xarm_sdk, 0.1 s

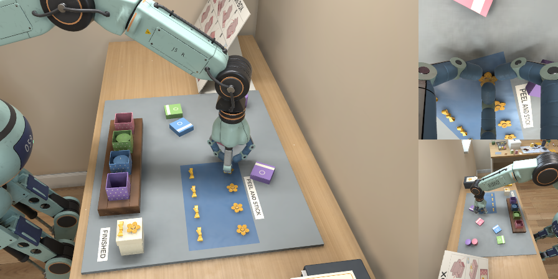R 612 -228 21, 1 0 -100, 64 -77 1, 18, tips 0 -17 132, 15 9 132, -14 9 132. Base. Camera 429 -859 673, 15 74 -66, 98 -19 1
arm.set_servo_cartesian([612.3, -228.1, 21.5, 179.5, -0.2, 40.0])
arm.set_gripper_position(105)
arm.move_thumb(0.0, -16.6, 132.2)
arm.move_index(14.6, 8.7, 132.4)
arm.move_middle(-14.4, 8.6, 132.4)
base.move(0.0, 0.0, 0.0)

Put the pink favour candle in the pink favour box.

arm.set_servo_cartesian([612.2, -228.0, 45.1, 179.6, -0.2, 40.0])
arm.set_gripper_position(107)
arm.move_thumb(0.0, -17.1, 132.5)
arm.move_index(15.0, 9.0, 132.6)
arm.move_middle(-14.6, 8.8, 132.6)
